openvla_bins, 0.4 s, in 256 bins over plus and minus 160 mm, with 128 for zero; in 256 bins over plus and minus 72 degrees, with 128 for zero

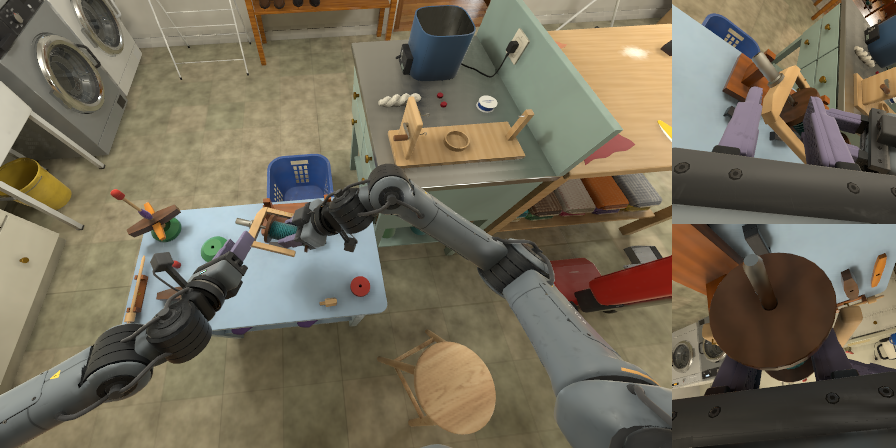R -115 23 631, -70 23 68, -19 85 -49, 43. L -209 41 560, 12 -58 80, 83 -38 -40, 40. Base. Camera 1565, 0 -43 -90

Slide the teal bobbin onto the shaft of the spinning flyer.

128 128 128 128 128 128 90 125 138 134 142 163 98 109 128 128 128
